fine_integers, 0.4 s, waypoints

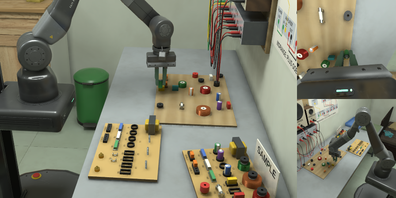R 519 119 66, 0 0 -100, -99 -17 0, 17. Base. Camera 565 -1333 735, -6 89 -46, 100 7 1
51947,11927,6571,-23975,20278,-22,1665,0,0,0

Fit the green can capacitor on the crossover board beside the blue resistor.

50883,8009,10071,-26742,16466,-7,1096,-9,1,0
